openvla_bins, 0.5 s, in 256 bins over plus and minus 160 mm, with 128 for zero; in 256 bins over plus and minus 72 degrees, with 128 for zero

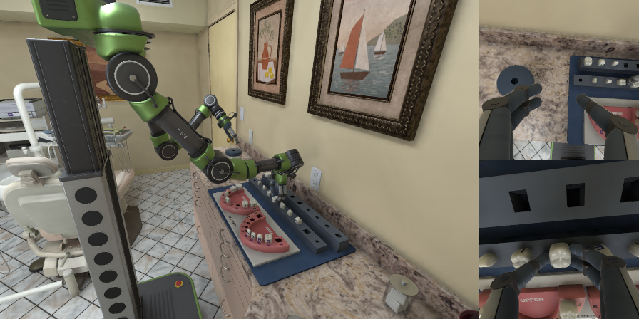R 176 184 1092, -10 93 36, 38 37 -85, 30, tips 0 -24 146, 12 23 147, -12 23 146. L -27 -117 1272, 45 74 50, 36 36 -86, 52, tips 0 35 145, 12 -34 147, -12 -34 147. Base. Camera 634, 1 -93 -37

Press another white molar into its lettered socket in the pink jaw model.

128 122 127 128 128 128 19 128 149 118 128 112 121 128 112 122 128 128 128 128 128 128 106 128 128 128 128 128 128 128 128 128 128 128 128
